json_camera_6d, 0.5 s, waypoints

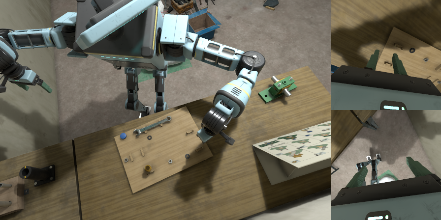R -590 -97 895, 8 42 90, -98 -11 14, 110. L 194 124 882, 8 42 91, -82 54 -18, 38. Base. Camera 973, -8 -41 -91
{"right": {"position": [-0.590, -0.097, 0.895], "rotation": [-0.161, 0.901, -0.403, -0.984, -0.114, 0.137], "gripper": 0.110}, "left": {"position": [0.194, 0.124, 0.882], "rotation": [0.565, 0.729, -0.387, -0.821, 0.543, -0.175], "gripper": 0.038}, "base": [0.000, 0.000, 0.000]}

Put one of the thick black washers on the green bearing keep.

{"right": {"position": [-0.590, -0.097, 0.895], "rotation": [-0.161, 0.901, -0.403, -0.984, -0.114, 0.138], "gripper": 0.110}, "left": {"position": [0.106, 0.195, 0.888], "rotation": [0.289, 0.857, -0.426, -0.954, 0.297, -0.050], "gripper": 0.038}, "base": [0.000, 0.000, 0.000]}
